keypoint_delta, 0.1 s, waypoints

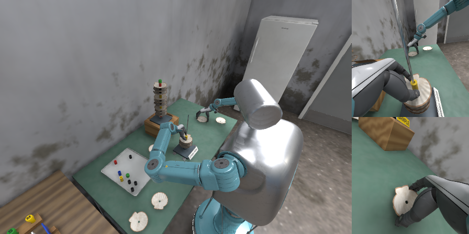R 280 913 1157, -6 99 -10, -92 -2 40, 84, tips 15 -1 125, 24 99 126, 6 98 126. L 97 792 800, 50 87 -6, -14 2 -99, 16, tips 15 -25 124, 15 -69 126, 6 -43 74. Base. Camera 930, 2 61 79, 100 -4 0

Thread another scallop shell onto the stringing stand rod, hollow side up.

R493459487486499505513500493t500513501i500493501m501495500 L475482499499501496500501505t500500500i501501500m500500499 B500500500
